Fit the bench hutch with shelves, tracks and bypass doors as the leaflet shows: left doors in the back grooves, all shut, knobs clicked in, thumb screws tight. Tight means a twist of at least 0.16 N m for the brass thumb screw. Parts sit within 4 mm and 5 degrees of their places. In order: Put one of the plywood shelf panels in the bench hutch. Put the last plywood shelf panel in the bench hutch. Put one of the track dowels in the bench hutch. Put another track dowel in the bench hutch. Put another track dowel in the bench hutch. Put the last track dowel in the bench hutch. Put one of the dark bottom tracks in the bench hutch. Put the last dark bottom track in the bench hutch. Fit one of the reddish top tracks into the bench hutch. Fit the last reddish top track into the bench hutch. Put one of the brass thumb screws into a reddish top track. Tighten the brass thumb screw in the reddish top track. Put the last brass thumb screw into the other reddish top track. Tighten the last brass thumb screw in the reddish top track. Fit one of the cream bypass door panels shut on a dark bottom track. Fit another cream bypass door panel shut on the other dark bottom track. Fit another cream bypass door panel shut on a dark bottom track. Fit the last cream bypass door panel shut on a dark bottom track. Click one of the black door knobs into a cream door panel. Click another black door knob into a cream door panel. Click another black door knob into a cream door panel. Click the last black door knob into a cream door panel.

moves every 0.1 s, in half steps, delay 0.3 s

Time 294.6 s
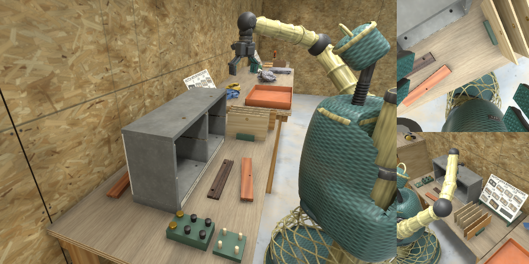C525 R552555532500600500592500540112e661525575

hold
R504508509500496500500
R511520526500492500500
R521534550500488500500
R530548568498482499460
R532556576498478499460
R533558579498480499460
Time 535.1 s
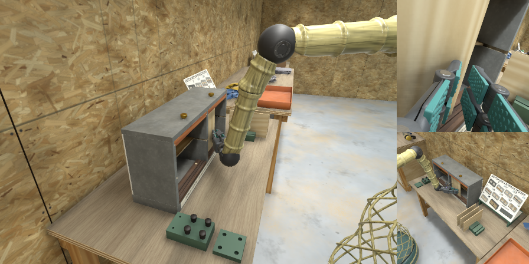C525 R518630513481500598598500519017e559515436

hold
hold
hold
R519498490
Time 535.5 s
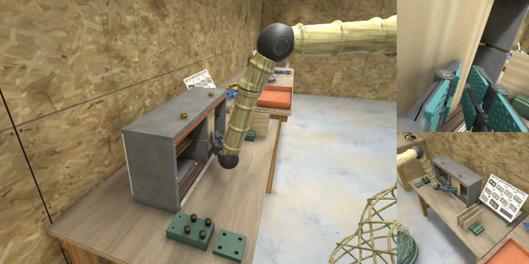C525 R516629510481500598598500519017e558514438

R543494482
R567494484497502505500
R582496491493504512500
R592502506487506520500
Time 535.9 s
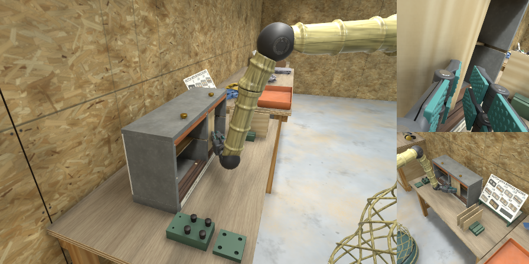C525 R521629508481500598598500519018e558512437

R597508517482508526500
R598508525480510530500
R600508525479510532500
R600506525477510531500e504474543
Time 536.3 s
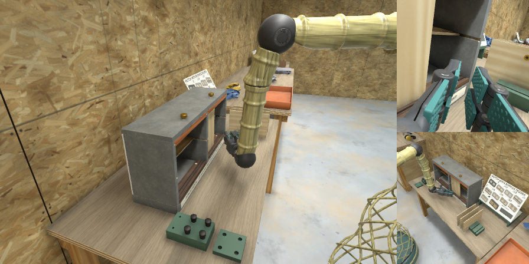C525 R540629509484507598598515515018e558506440

R597506526478510529508e505474546
R598506529478510529500e507476556
R595502530478510529500e509476564
R595504530478510529500e510480562
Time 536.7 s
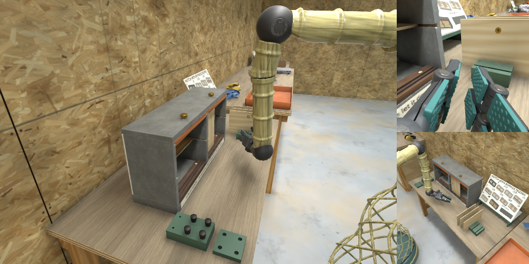C525 R561631515487520597592538505018e559500449

R592502531478510529500e514482568
R590498532476510528500
R584496533474510527500
R581494536474510527500
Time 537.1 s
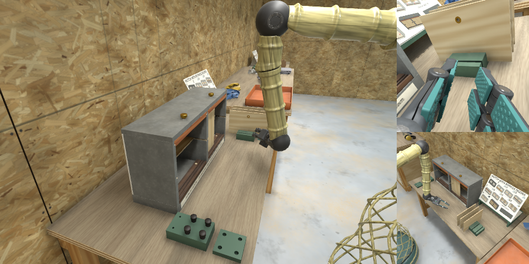C525 R581632521487533594582557491026e561496463

R577490538474508524500
R571486537472508524500
R564482536472510524500
R557478537471510521500
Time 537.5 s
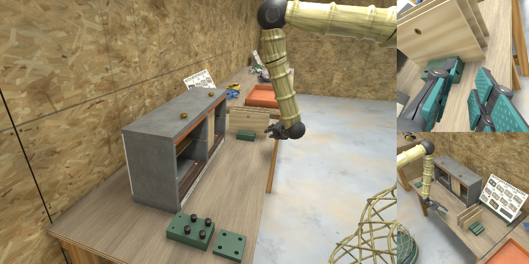C525 R599631529485548587568569474026e568490484

R549476540470510518500
R538474540470512518500
R529470540468514517500e606412595
R518466539467514514500e611404577
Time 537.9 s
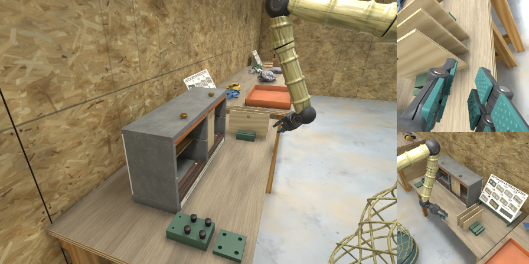C525 R611626538483563576554570454026e583477508

R509462539468514513500e616404563
R498462538469516511500e613408548
R489462537468518510500e602414529
R478464538469520508500e584422513
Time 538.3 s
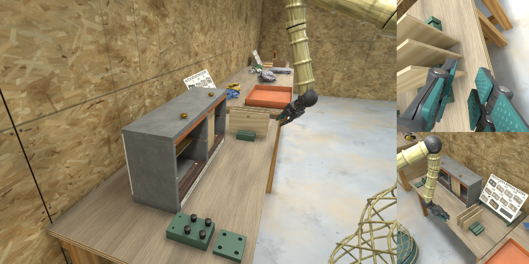C525 R616620547482577561540562433026e607457526

R468464540469522506500
R457466538470524505500
R448468538471524503500
R439472538472526501500
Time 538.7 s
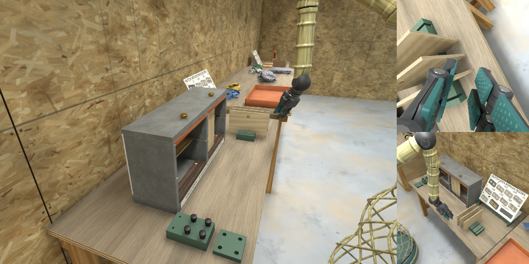C525 R612612555484588544525547415026e626441530

R433478537474526502500
R427486536475528500500
R421492538477530501500
R415498537479530500500
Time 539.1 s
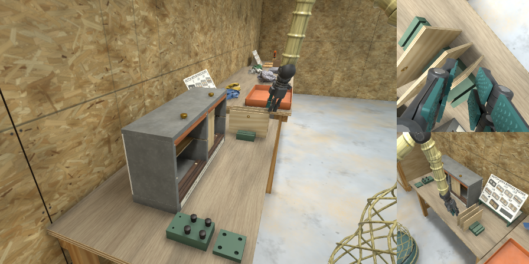C525 R599606563489596527507528404026e623435523

R412506537479532500500e412552453
R409512536480532499500e416566462
R411516536483532498500
R423516530488526498500
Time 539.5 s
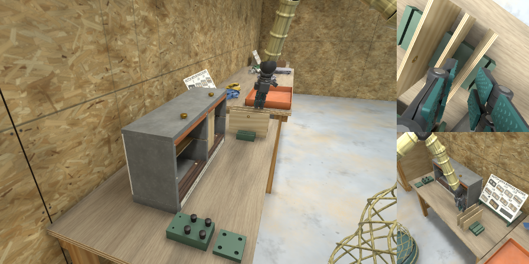C525 R581606571493599513484512402026e604442511

R444514520491520500500
R471506512
R494500503499504502500
hold
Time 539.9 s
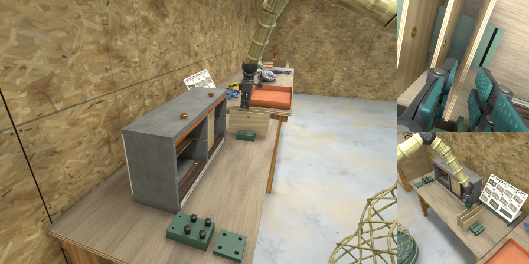C525 R564609578497600503465502406026e590457505

hold
hold
hold
hold
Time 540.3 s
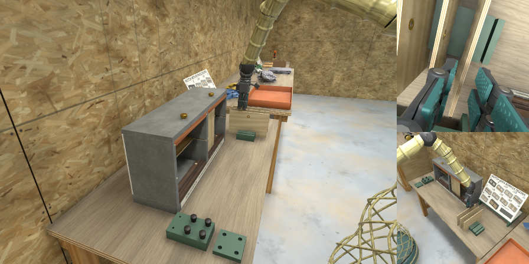C525 R563609578496600503463501407026e589458505

hold
R496512498
R496528500
R497538501
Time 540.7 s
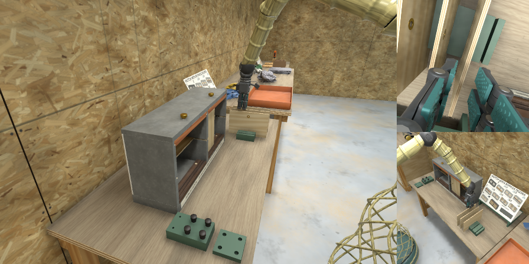C525 R563609578496600503464501407026e589458505

R497534501
R498520499
hold
R501496498
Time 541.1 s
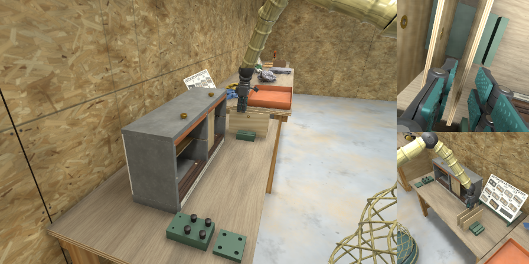C525 R562616579496600503464501407026e588463507

R501496498502500501474
hold
hold
hold
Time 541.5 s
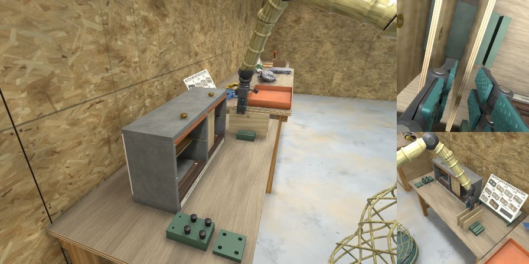C525 R562617578496600503464501407026e588464508

hold
hold
hold
hold
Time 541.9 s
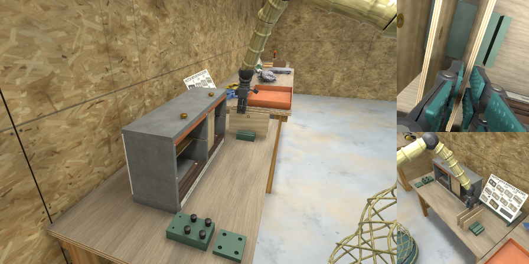C525 R562617578496600503464502407006e588464508

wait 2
R501474498
R501448498
R504430488498498495500
R510428469497498489500
R514438439496496478500
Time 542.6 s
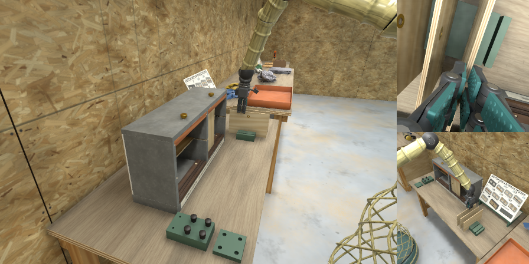C525 R562614579495600503464502407006e589460506

R521450414494494468500
R526458399493492462500
R528458395491492461500
R530458396489494460500
